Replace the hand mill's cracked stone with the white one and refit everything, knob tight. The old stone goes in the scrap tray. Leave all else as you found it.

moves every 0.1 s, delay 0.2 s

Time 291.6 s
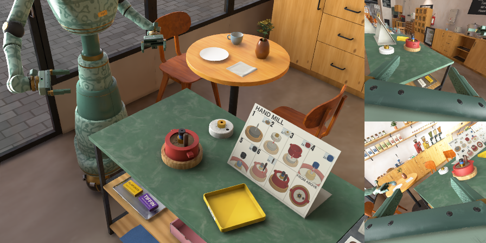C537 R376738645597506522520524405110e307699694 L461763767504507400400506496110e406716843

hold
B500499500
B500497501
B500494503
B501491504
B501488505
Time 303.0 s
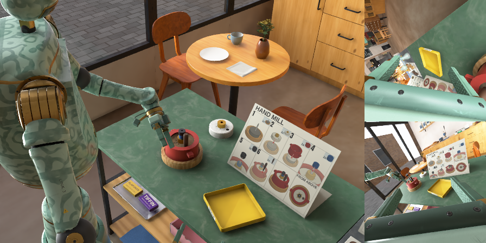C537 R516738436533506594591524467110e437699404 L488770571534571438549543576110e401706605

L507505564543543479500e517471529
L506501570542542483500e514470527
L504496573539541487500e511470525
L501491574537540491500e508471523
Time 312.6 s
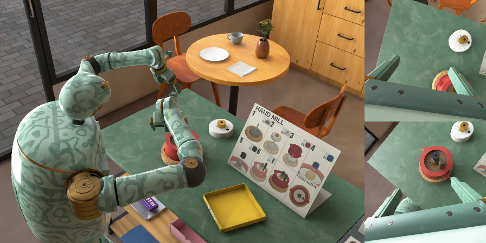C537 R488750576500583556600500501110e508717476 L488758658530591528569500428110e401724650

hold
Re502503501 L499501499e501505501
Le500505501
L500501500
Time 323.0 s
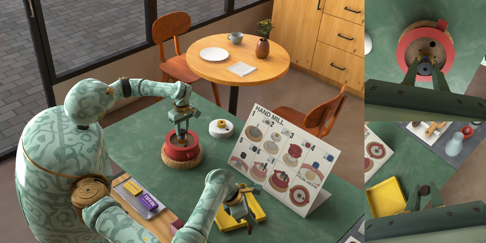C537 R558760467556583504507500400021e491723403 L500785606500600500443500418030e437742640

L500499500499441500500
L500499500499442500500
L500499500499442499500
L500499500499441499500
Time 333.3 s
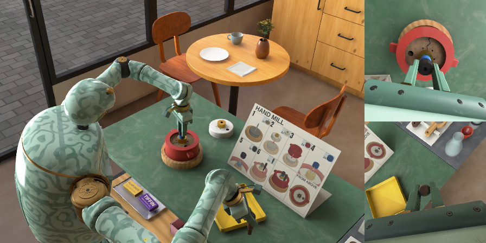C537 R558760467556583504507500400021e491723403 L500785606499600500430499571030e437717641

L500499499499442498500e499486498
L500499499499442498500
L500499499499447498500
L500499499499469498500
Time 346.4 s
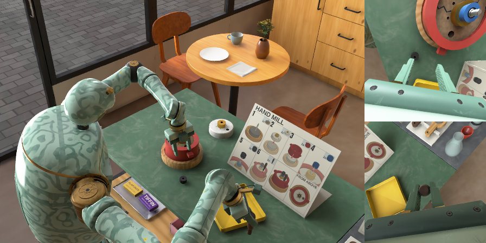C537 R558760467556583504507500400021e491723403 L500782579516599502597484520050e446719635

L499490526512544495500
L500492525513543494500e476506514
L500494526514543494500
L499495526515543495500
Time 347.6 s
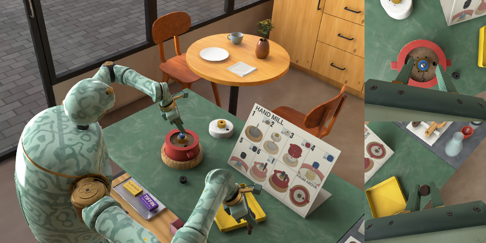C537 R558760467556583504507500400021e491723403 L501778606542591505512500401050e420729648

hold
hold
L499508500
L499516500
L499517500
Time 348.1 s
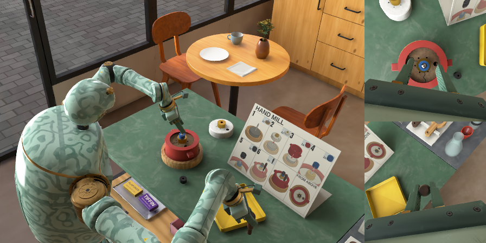C537 R558760467556583504507500400021e491723403 L500780606542591505512500401050e420729648

L499515500
L500512500
L500510500
L500506499
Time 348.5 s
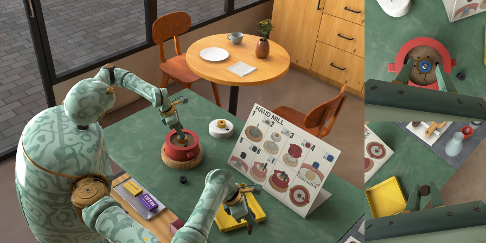C537 R558760467556583504507500400021e491723403 L500786606542591505513500401050e420732648

L499502499
hold
hold
L500499500500500500460
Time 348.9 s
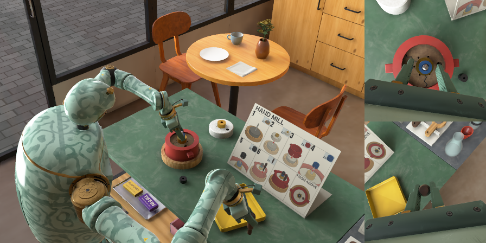C537 R558760467556583504507500400021e491723403 L500788606542591505513500401050e420733648

L500499500500500500460
L499499500500500500462
hold
L499498500
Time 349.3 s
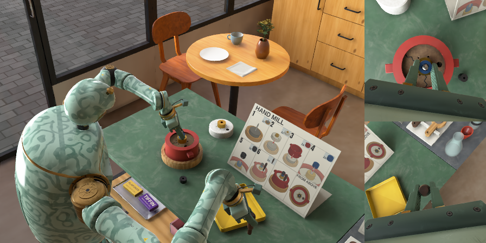C537 R558760467556583504507500400021e491723403 L500788606542591505513500401026e420733648

L500490500
L500481500
L499473499
L500470498
L507475492500501500500e511487497
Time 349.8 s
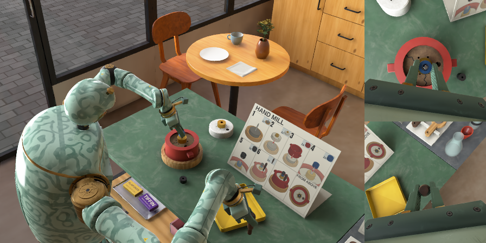C537 R558760467556583504507500400021e491723403 L500781606542591505512500401026e420730648

L516485484500502500500e521490494
L525497475500503500500
L531507470500503500500
L533516468500503499500
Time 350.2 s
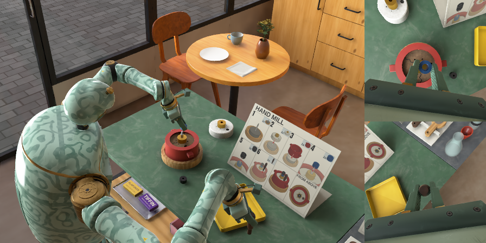C537 R558760467556583504507500400021e491723403 L505774601542591504510500401026e429726645

L532522468500503499500
L529527470500504499500
L527532473500504499500
L524538477
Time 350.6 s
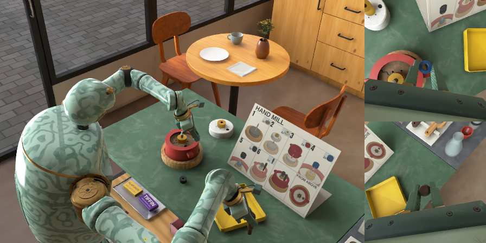C537 R558760467556583504507500400021e491723403 L521784585541591502505500400026e446731635

L520542480500502499500
L515544485500502499500
L511544490
L506537495500501499500
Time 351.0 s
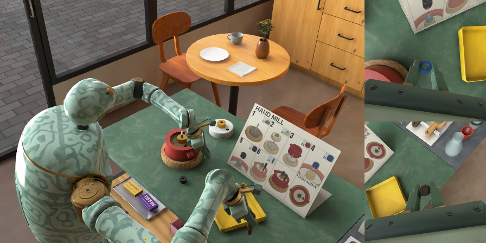C537 R558760467556583504507500400021e491723403 L529799577541591501502500400026e455742626

L501529498
L499520500
L499512500
L500505500
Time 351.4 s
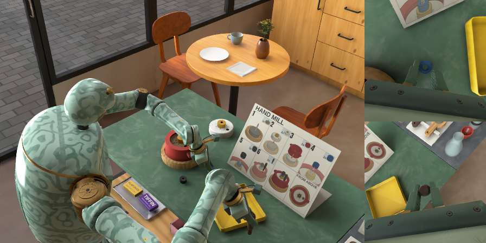C537 R558760467556583504507500400021e491723403 L531814575542591500501500400026e456749623

hold
L499500500
hold
hold
hold
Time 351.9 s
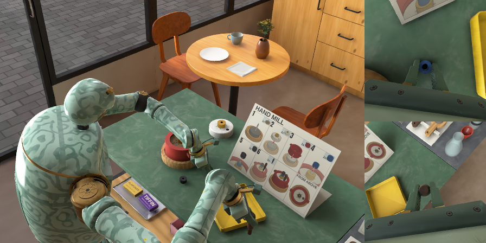C537 R558760467556583504507500400021e491723403 L531816575542591500501500400026e455750622

L499500500500500500527
hold
hold
hold
L500492500
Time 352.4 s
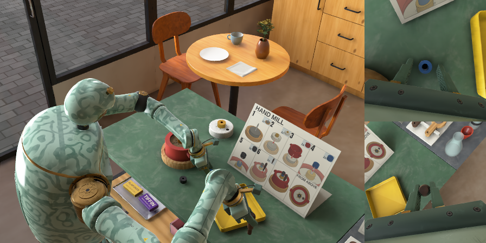C537 R558760467556583504507500400021e491723403 L531816575542591500501500400053e455750622

L500479500
L498466502500499500500
L494456506499498501500
L488452512499497502500e494469515
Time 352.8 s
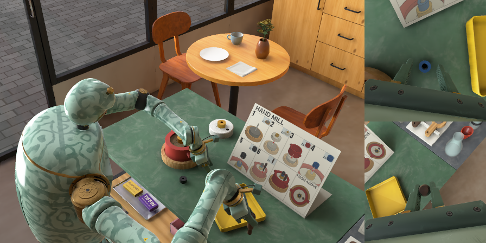C537 R558760467556583504507500400021e491723403 L531806575542591500502500400053e455746624

L483452518499495503500
L478456524499493504500
L474461529498492504500
L471466532498491504500
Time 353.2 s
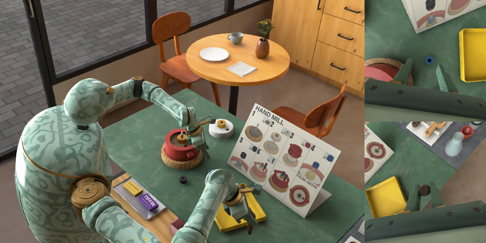C537 R558760467556583504507500400021e491723403 L523786584538592502510498401053e450733632

L469470534499490505500
L467475536499489506500
L466480539499489506500
L465489541499488506500
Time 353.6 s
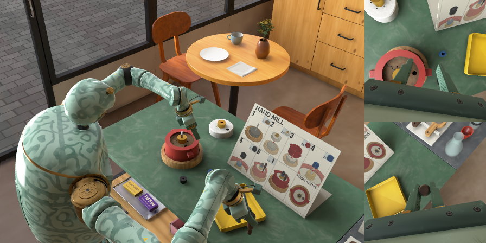C537 R558760467556583504507500400021e491723403 L512775598533594506523498403053e437725641

L464500541499488505500
L467513536499489505500
L474527529500491504500
L484532520500494503500
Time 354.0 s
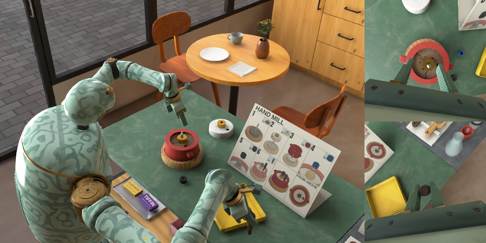C537 R558760467556583504507500400021e491723403 L496776617524597509541499409053e421724648

L492528510
L496519503
L498508500
L499501500501500500500
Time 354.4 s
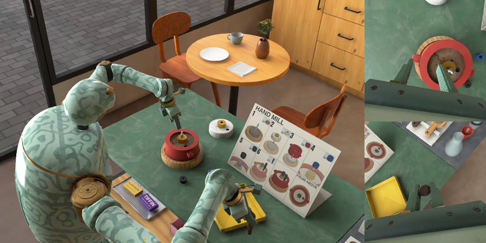C537 R558760467556583504507500400021e491723403 L493786621522597510544499410053e416729649

hold
hold
L500507499
L500514499
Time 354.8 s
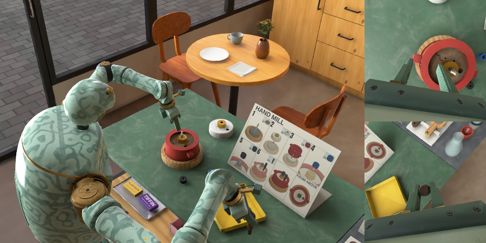C537 R558760467556583504507500400021e491723403 L493786621522597511544500410053e416729649

L500514500
L500512500
L499511500e500501500
L500509500
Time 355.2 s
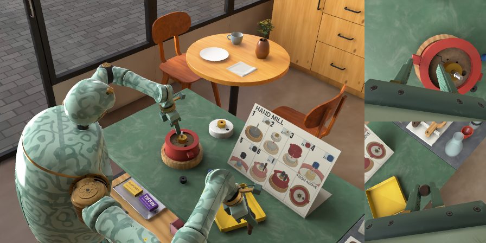C537 R558760467556583504507500400021e491723403 L493793620522597511544500410053e417731649

hold
L499501500
hold
hold
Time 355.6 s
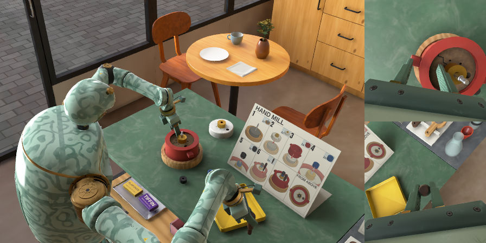C537 R558760467556583504507500400021e491723403 L493795620522597511544500410053e417731649

L500500500500500500460
L500500500500500500460
L499500500500500500460
L499500500500500500478
L500498500
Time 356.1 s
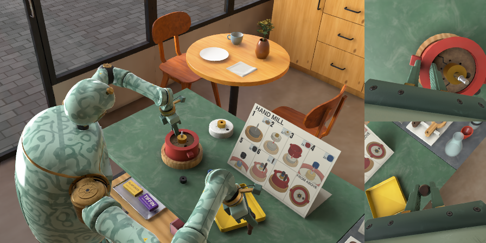C537 R558760467556583504507500400021e491723403 L493795620522597511544500410021e417731649

L500489500
L499477500
L499466499
L499458499
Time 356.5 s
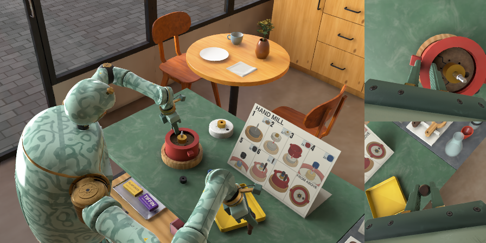C537 R559760467556583504507500400021e491723403 L493790621522597511544500410021e417730649

L499454499
L500454499
L500457499499500500500
L499460501499499500500
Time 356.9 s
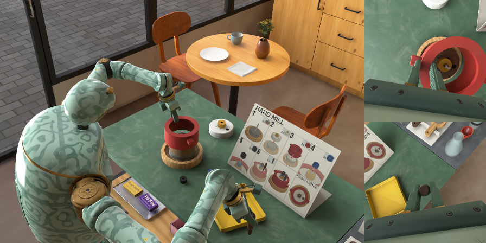C537 R558760467556583504507500400021e491723403 L493769621522597511544500410021e417723649

L498469512499497500500
L498479525500494500500
L497491540500491499500
L496501550500490499500e484502503
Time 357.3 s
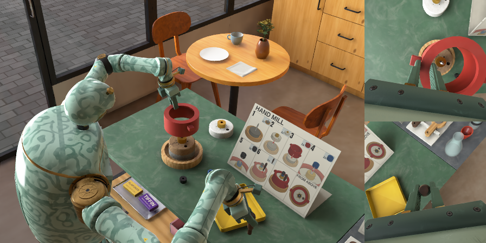C537 R558760467556583504507500400021e491723403 L492759626521597512548500412021e416719649

L495510553500489500500
L496517551500489500500
L497526548500490499500
L497531544500491499500
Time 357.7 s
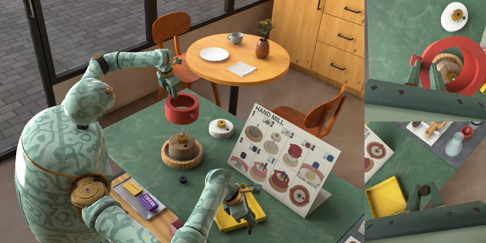C537 R558760467556583504507500400021e491723403 L491763648518597515562500421021e410721650

L496537538501492499500
L497542532501494499500
L498546525500496500500
L499548517500497500500
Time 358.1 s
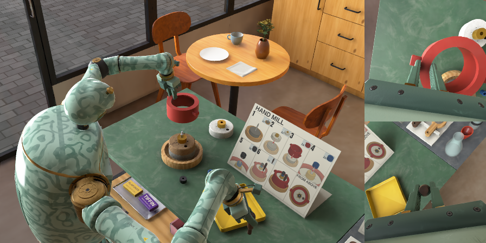C537 R558760467556583504507500400021e491723403 L490782667516597517572500430021e408727650

L500542509501498499500
L500532504
L500521501500500499500e503503500
L500513499
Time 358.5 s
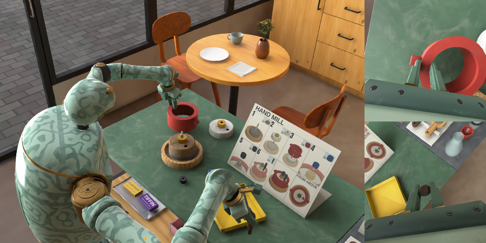C537 R558760467556583504507500400021e491723403 L490798671516597518574500432021e410732650

L500505499
hold
L499499499
hold
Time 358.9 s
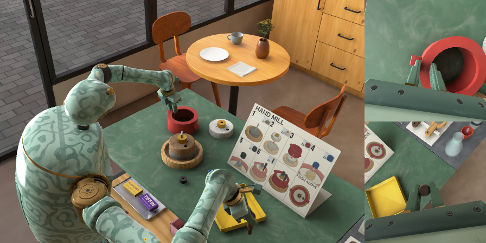C537 R558760467556583504507500400021e491723403 L490801671516597518573500432021e411732650

L500499499
hold
L500499499
L500499499
hold
hold
L500499499500500500539
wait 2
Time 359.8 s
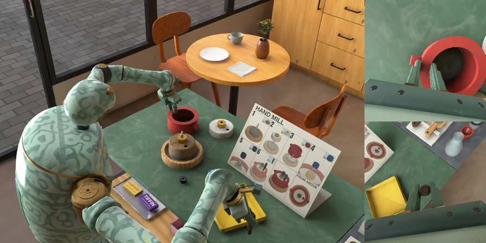C537 R558760467556583504507500400021e491723403 L490802671516597518573500432021e411732650

L499500500
L499494500
L499483500
L500474494500502499500
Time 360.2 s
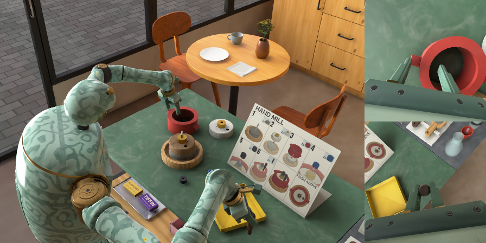C537 R558760467556583504507500400021e491723403 L490801671516597518573500432060e411732650

L502472484500505498500
L505473472500508497500
L507476461501512496500
L508479454501515495500
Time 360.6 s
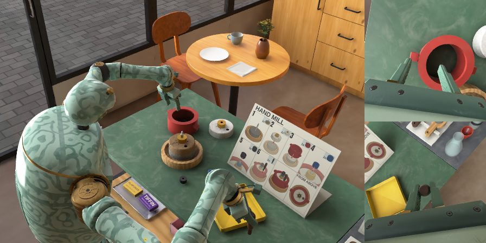C537 R558760467556583504507500400021e491723403 L491789664521596517568498427060e408729650

L508483450501516494500
L509485449502516494500
L509488449503516494500
L510489448503516493500e508496499
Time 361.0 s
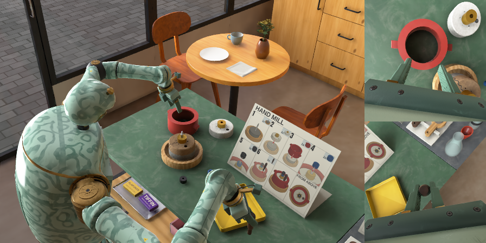C537 R558760467556583504507500400021e491723403 L494782646531594514552495415060e406728650

L509491448504516493500
L509493449504515493500
L509496450504515493500
L507499457504513494500
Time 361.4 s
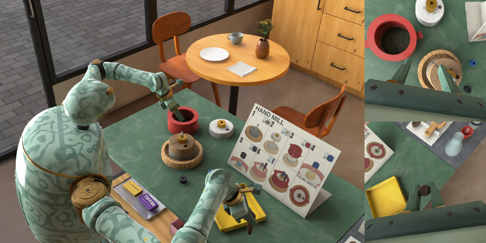C537 R558760467556583504507500400021e491723403 L498777623543590510530497405060e410728650

L505504470503509496500
L503505483501505498500
L501502493500502499500
hold
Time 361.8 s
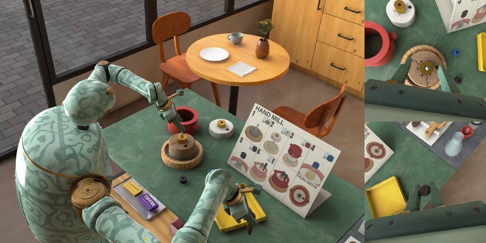C537 R558760467556583504507500400021e491723403 L501778607551585507513500401060e416729649

hold
hold
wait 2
L499500501
hold
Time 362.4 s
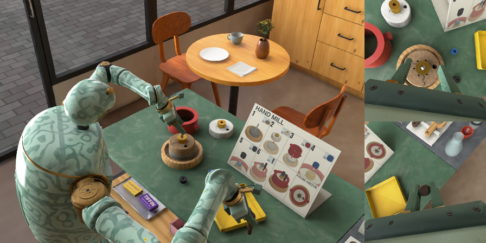C537 R558760467556583504507500400021e491723403 L501778606552585506512500401060e416729649

hold
hold
L499512500
L499524500
L499527500
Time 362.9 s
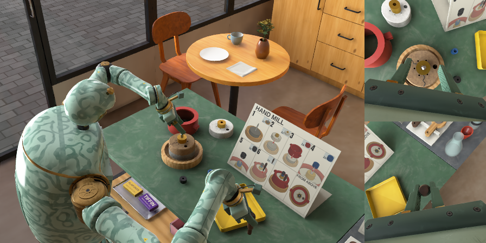C537 R558760467556583504507500400021e491723403 L501780606552585506512500401060e416730649

L499524500501500500500
L499519499
L500514499
L500507500
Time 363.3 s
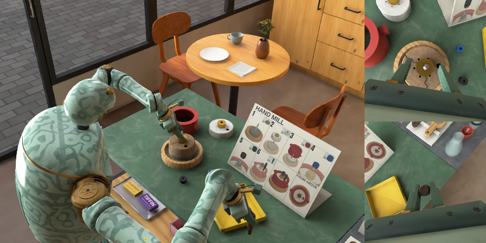C537 R558760467556583504507500400021e491723403 L500791606552585507512500401060e417734649

hold
L499499500
hold
L499500500500500500460
L499500500500500500460
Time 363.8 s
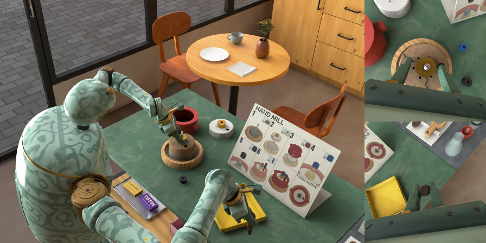C537 R558760467556583504507500400021e491723403 L500793606552585507512500401060e417735648

L500499500500500500460
L500499501500500500490
L500497500500500499490
L500489500500500499490
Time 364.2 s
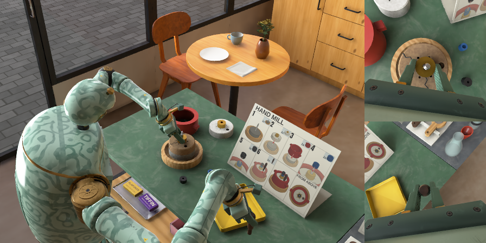C537 R558760467556583504507500400021e491723403 L500793606552585506512500401041e417735648

L500478500
L499464500
L499455500e498480501
L498449499
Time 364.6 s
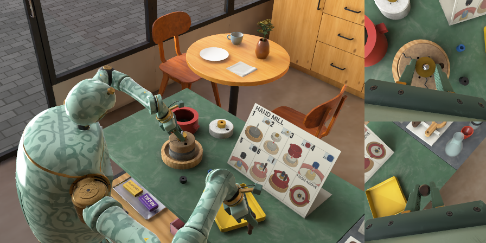C537 R559760467556583504507500400021e491723403 L500784606551586506512499401040e416733649

L498451498
L501461495500501499500
L506471489500502499500
L516482476500504499500
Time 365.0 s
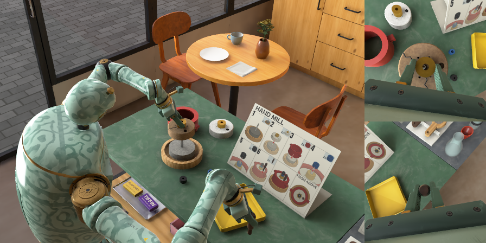C537 R558760467556583504507500400021e491723403 L501767605551586506512500401040e417725649

L523491464500505499500
L526499457500506499500
L527504456501507499500
L527507456500507499500
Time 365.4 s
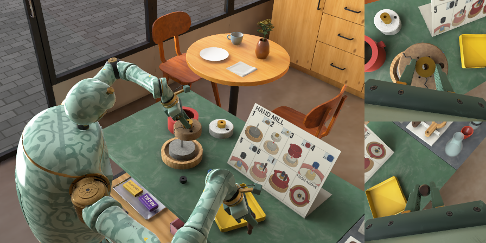C537 R559760467556583504507500400021e491723403 L510765592552586502505500400040e432723644

L526509456500507499500e540504475
L526511456500507499500e538505472
L526511456500507499500e535507471
L526512457500507499500e533509468
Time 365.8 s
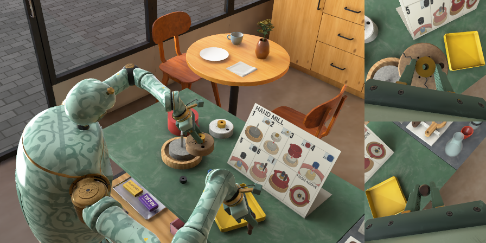C537 R559760467556583504507500400021e491723403 L523772570552586496493500400040e450726633

L525514457500507499500e531511466
L525514458500507499500e528512465
L525515458500507499500e525513464
L525515459500506499500e523513462
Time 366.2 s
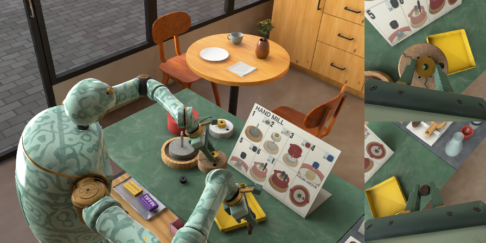C537 R559760467555583504507500400021e491723403 L535781551551585491483500401040e463731618

L524517459500506500500e520513460
L523518460500506499500e517514459
L521518464500506499500e513514461
L514516474500505499500e509512470
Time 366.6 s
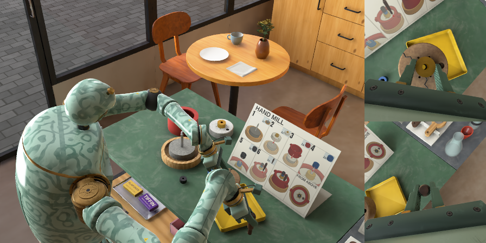C537 R559760467556583504507500400021e491723403 L545789536550585487475500403040e472738600

L508511484e504508481
L503504493500501499500e503503490
Le501500498
hold
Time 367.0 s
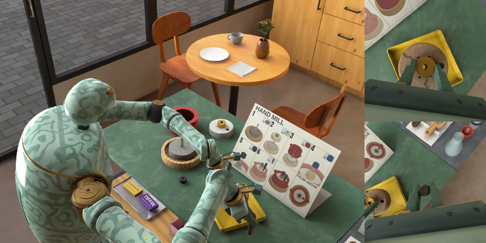C537 R559760467555583504507500400021e491723403 L550796527550585485471500404040e475742590

hold
L499505500500500498500
L499514500
L498516500500500499500
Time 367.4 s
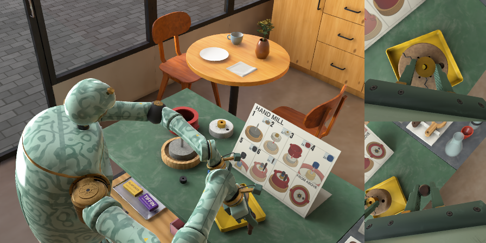C537 R559760467556583504507500400021e491723403 L550799527551585485471500404040e474743590

L498512500
L498509500
L498506500
L499501500
